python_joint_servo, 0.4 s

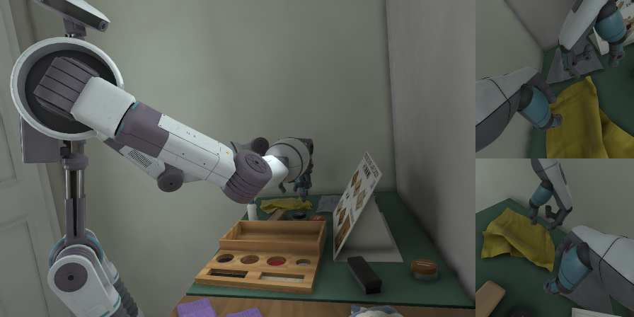R joints 60 9 -53 63 50 -57 -10, 814 111 76, 0 0 -100, 66 75 0, 46, tips 21 12 153, 22 103 154, 9 54 93. L joints 43 23 -20 76 36 -66 -10, 823 255 76, 1 1 -100, -93 36 -1, 18, tips 21 -31 153, 23 -84 155, 9 -55 93. Torso joints 560. Base. Camera 72 -1059 475, 36 92 -15, 92 -38 -13
right.servo_j([1.053, 0.150, -0.932, 1.098, 0.869, -1.003, -0.182])
right.gripper.move(0.046)
right.move_thumb(0.021, 0.012, 0.153)
right.move_index(0.022, 0.103, 0.154)
right.move_middle(0.009, 0.054, 0.093)
left.servo_j([0.755, 0.410, -0.349, 1.331, 0.635, -1.157, -0.166])
left.gripper.move(0.018)
left.move_thumb(0.021, -0.031, 0.153)
left.move_index(0.023, -0.084, 0.155)
left.move_middle(0.009, -0.055, 0.093)
torso.move(0.560)
base.move(0.000, 0.000, 0.000)

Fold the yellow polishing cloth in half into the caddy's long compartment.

right.servo_j([1.052, 0.151, -0.933, 1.099, 0.868, -1.003, -0.181])
right.move_thumb(0.022, 0.012, 0.153)
left.servo_j([0.587, 0.450, -0.339, 1.617, 0.578, -1.237, -0.022])
left.gripper.move(0.001)
left.move_thumb(0.022, -0.042, 0.153)
left.move_index(0.024, -0.071, 0.155)
